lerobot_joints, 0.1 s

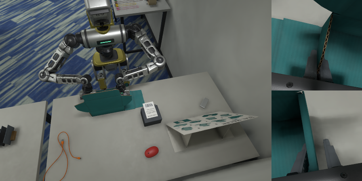R joints 43 52 -66 129 29 -92 67, 406 -205 25, 50 -13 -86, -3 -99 13, 28. L joints 76 24 -96 108 53 -81 87, 430 38 17, 36 -2 -93, -5 -100 0, 3. Torso joints 421. Base. Camera 943 12 979, -52 12 -84, 24 97 0
{"right_j1.pos": 42.9, "right_j2.pos": 51.5, "right_j3.pos": -65.9, "right_j4.pos": 129.4, "right_j5.pos": 28.9, "right_j6.pos": -92.2, "right_j7.pos": 67.5, "right_grip.pos": 26, "left_j1.pos": 75.5, "left_j2.pos": 23.6, "left_j3.pos": -96.3, "left_j4.pos": 108.2, "left_j5.pos": 52.5, "left_j6.pos": -81.1, "left_j7.pos": 86.5, "left_grip.pos": 2, "t1.pos": 420.8, "forward.pos": 0.0, "left.pos": 0.0, "turn_left.pos": 0.0}

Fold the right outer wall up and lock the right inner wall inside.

{"right_j1.pos": 41.6, "right_j2.pos": 51.9, "right_j3.pos": -67.4, "right_j4.pos": 128.0, "right_j5.pos": 25.3, "right_j6.pos": -90.4, "right_j7.pos": 67.9, "right_grip.pos": 25, "left_j1.pos": 74.6, "left_j2.pos": 23.4, "left_j3.pos": -97.1, "left_j4.pos": 106.9, "left_j5.pos": 52.3, "left_j6.pos": -80.0, "left_j7.pos": 86.0, "left_grip.pos": 3, "t1.pos": 418.8, "forward.pos": 0.0, "left.pos": 0.1, "turn_left.pos": 0.0}
